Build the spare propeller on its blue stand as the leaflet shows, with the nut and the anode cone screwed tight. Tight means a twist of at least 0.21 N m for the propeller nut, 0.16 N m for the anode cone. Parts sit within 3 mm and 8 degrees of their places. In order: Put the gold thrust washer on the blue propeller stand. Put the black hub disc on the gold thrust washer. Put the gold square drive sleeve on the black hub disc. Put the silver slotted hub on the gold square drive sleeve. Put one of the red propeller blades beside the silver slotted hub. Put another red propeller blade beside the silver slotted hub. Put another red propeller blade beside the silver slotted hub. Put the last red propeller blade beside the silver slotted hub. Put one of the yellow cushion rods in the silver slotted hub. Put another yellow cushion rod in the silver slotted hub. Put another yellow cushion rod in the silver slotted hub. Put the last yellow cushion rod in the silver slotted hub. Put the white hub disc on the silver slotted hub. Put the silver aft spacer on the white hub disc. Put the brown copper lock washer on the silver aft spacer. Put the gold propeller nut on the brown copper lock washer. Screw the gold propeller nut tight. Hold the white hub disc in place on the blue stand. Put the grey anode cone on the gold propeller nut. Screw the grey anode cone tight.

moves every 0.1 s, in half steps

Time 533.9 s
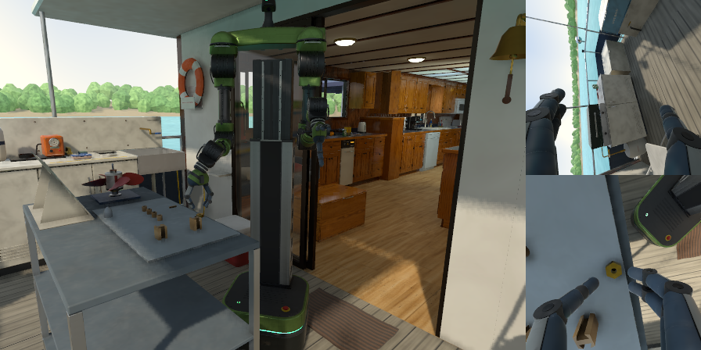C512 R433599578500600500584499555040t500471645i512528646m488528647e451540673 L557533545499537407501593537126t500575645i512426647m488426647e559539666

hold
hold
hold
R500510500
R500520500500498498500
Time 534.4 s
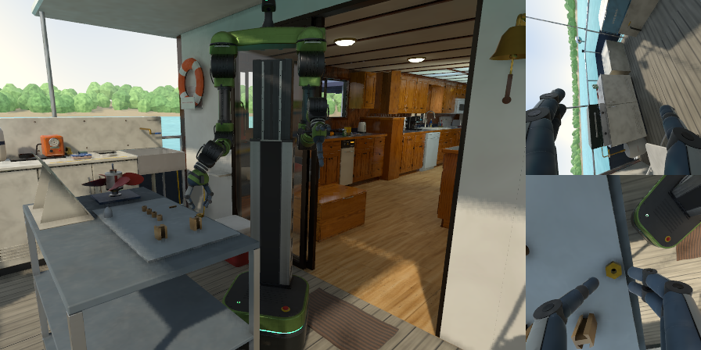C512 R433599578501600501583499556040t500471645i512528646m488528647e451540673 L557533545499537407501593537126t500575645i512426647m488426647e559539666

R500534500
R502540501
R502542501498498500500
R502538501
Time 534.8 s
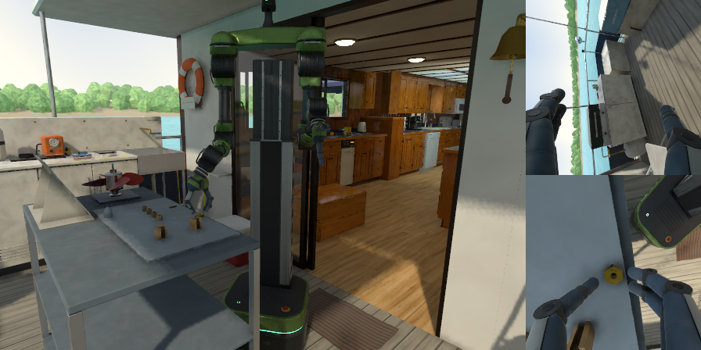C512 R434605578501600501582499557040t500471645i512528646m488528647e451540673 L557533545499537407501593537126t500575645i512426647m488426647e559539666

R500530502
R500520502
hold
R500506500
